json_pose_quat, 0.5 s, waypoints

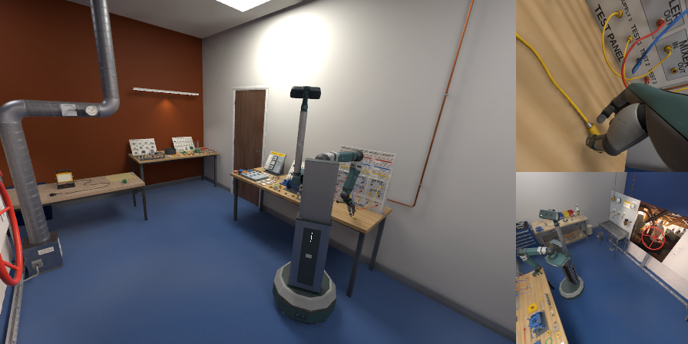R 291 -337 817, -18 -27 -95, 85 -52 -2, 14, tips 15 26 125, 15 67 125, 7 44 74. Base. Camera -1689 20 1711, 92 27 -28, 29 -95 5
{"arm": {"position": [0.291, -0.337, 0.817], "rotation": [0.073, 0.860, 0.484, -0.147], "gripper": 0.014, "thumb": [0.015, 0.026, 0.125], "index": [0.015, 0.067, 0.125], "middle": [0.007, 0.044, 0.074]}, "base": [0.000, 0.000, 0.000]}

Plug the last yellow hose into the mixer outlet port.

{"arm": {"position": [0.294, -0.354, 0.794], "rotation": [0.066, 0.869, 0.470, -0.143], "thumb": [0.015, 0.027, 0.125]}}
